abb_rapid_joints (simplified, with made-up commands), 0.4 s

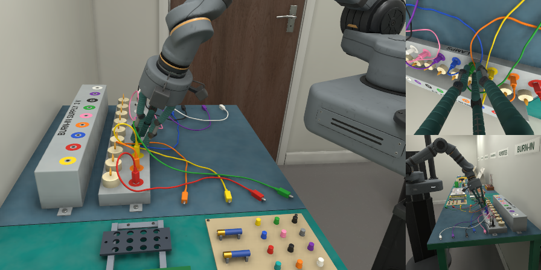R joints 29 -103 54 86 -51 34 -13, 430 385 58, 39 17 -90, -83 -37 -43, 19. Torso joints 767. Base. Camera -219 686 415, 72 -54 -44, -57 -82 6
MoveAbsJ [29.3,-103.4,54.4,86.2,-50.8,34.3,-13.3], v10, fine, tool0;
g_MoveTo 18.6;
Set_torso [767.0];
Set_base [0.0,0.0,0.0];

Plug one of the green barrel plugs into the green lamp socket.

MoveAbsJ [28.7,-102.8,52.9,86.9,-50.0,35.1,-14.6], v30, fine, tool0;
Set_base [0.1,0.0,0.0];
